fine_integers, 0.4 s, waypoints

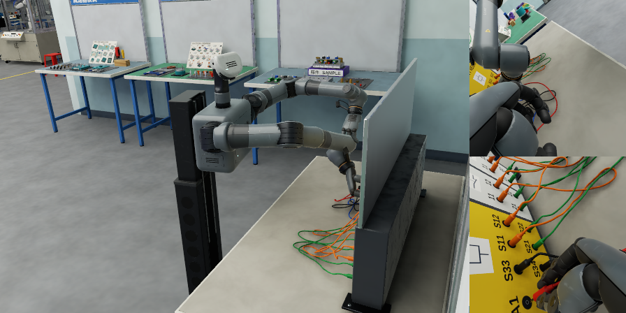R 671 -51 126, 96 -18 -20, -27 -65 -71, 0, tips 16 37 123, 24 58 127, 6 43 123, -14 43 56. L 529 278 190, -1 0 -100, 9 100 0, 14, tips 17 -25 108, 26 -67 109, 6 -43 75, -13 -40 66. Base. Camera 709 -1594 921, -34 86 -39, 94 34 -6
67085,-5128,12631,-19116,10299,-16845,0,1607,3711,12336,2446,5835,12666,560,4344,12267,-1356,4277,5603,52888,27802,18964,-1435,-31330,-61,1438,1704,-2453,10773,2582,-6735,10925,560,-4348,7460,-1311,-4019,6640,0,0,0

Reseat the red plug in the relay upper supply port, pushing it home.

69242,-5477,12757,-19009,10398,-16991,0,1999,6163,11321,2297,3942,11942,560,3592,11808,-1339,4224,5657,52887,27752,18978,-1434,-31329,-60,1423,1717,-2393,10770,2587,-6738,10921,560,-4349,7470,-1332,-4029,6584,2,0,-3
